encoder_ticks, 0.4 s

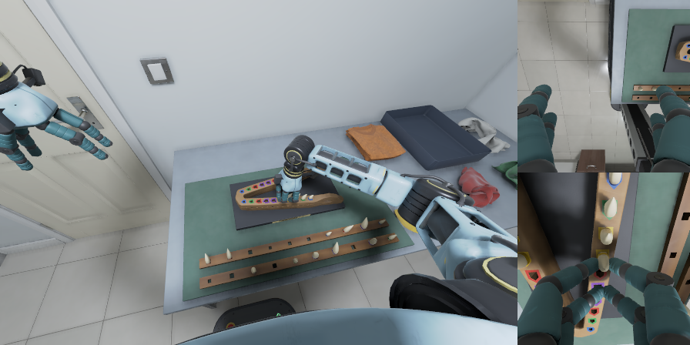R joints 45 42 -62 94 -117 85 45, 459 -180 108, -5 10 -99, -100 0 5, 7, tips 19 -11 131, 19 12 131, -19 5 130, -19 -6 130. L joints 107 60 -86 97 -79 108 -51, 469 301 430, 0 0 -100, 0 -100 0, 112, tips 19 66 131, 19 -66 131, -19 -66 131, -19 66 131. Torso joints 777. Base. Head -12 52. Camera 128 -15 710, 60 -13 -79, -21 -98 0
2556,2522,1344,3123,719,3018,2560,7,19,-11,131,19,12,131,-19,5,130,-19,-6,130,3264,2731,1073,3150,1149,3273,1466,112,19,66,131,19,-66,131,-19,-66,131,-19,66,131,777,0,0,2048,1911,2640

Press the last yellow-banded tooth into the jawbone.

2546,2510,1334,3094,708,2994,2548,0,19,10,120,19,-21,110,-19,-25,109,-19,24,109,3264,2729,1073,3147,1148,3273,1464,112,19,66,131,19,-66,131,-19,-66,131,-19,66,131,777,0,0,2048,1911,2640
